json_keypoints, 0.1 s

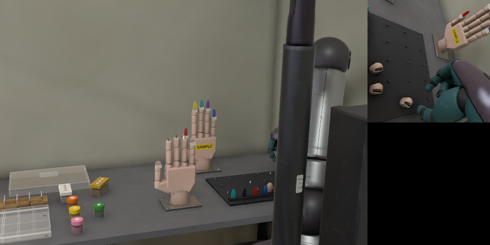R 510 -251 89, 13 -11 -98, 69 73 1, 16, tips 15 25 124, 15 69 125, 7 43 74, -10 40 66, -21 39 60. Camera -708 657 616, 88 -40 -27, -42 -91 1
{"arm": {"points": [494.3, -237.6, 206.8, 497.7, -264.2, 88.4, 522.4, -238.2, 88.7], "thumb": [15.0, 25.2, 124.0], "index": [14.8, 68.7, 124.8], "middle": [6.7, 43.3, 73.6], "ring": [-9.6, 40.0, 66.3], "little": [-21.1, 39.0, 59.6]}}

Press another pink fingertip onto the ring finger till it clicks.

{"arm": {"points": [494.2, -237.6, 176.0, 497.7, -264.6, 57.7, 522.3, -238.7, 57.9], "thumb": [14.9, 25.1, 124.0], "index": [15.2, 69.0, 124.8], "middle": [6.6, 42.8, 73.3], "ring": [-9.7, 40.1, 66.3], "little": [-20.9, 39.0, 59.7]}}
